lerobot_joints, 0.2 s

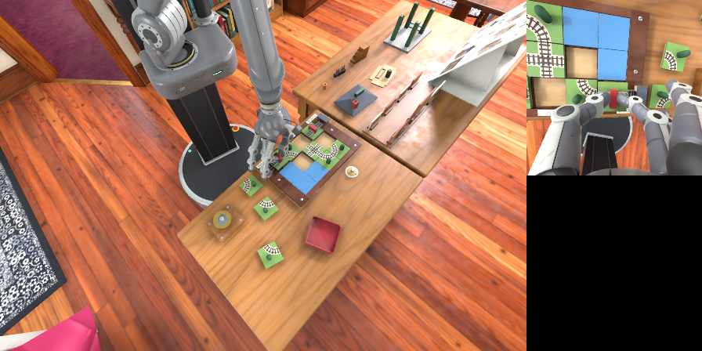R joints -45 28 -18 137 -46 7 144, 453 147 59, 28 -9 -96, 27 -95 17, 7, tips 0 -18 175, 30 94 176, 0 13 178, -30 95 176. Torso joints 756. Base. Camera 835 -41 753, -43 14 -89, 47 88 -9
{"j1.pos": -45.0, "j2.pos": 28.0, "j3.pos": -17.6, "j4.pos": 136.8, "j5.pos": -45.7, "j6.pos": 7.2, "j7.pos": 144.4, "grip.pos": 5, "thumb_x.pos": 0.0, "thumb_y.pos": -17.5, "thumb_z.pos": 175.5, "index_x.pos": 30.3, "index_y.pos": 94.3, "index_z.pos": 176.4, "middle_x.pos": 0.0, "middle_y.pos": 13.1, "middle_z.pos": 177.9, "ring_x.pos": -30.3, "ring_y.pos": 95.0, "ring_z.pos": 176.0, "t1.pos": 756.4, "forward.pos": 0.0, "left.pos": 0.0, "turn_left.pos": 0.0}

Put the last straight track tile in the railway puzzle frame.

{"j1.pos": -46.2, "j2.pos": 29.4, "j3.pos": -18.9, "j4.pos": 136.7, "j5.pos": -45.4, "j6.pos": 5.5, "j7.pos": 145.3, "grip.pos": 0, "thumb_x.pos": 0.0, "thumb_y.pos": -7.7, "thumb_z.pos": 171.3, "index_x.pos": 30.3, "index_y.pos": 94.4, "index_z.pos": 176.3, "middle_x.pos": 0.0, "middle_y.pos": -4.1, "middle_z.pos": 170.3, "ring_x.pos": -30.3, "ring_y.pos": 94.8, "ring_z.pos": 176.1, "t1.pos": 756.4, "forward.pos": -0.2, "left.pos": 0.0, "turn_left.pos": 0.0}
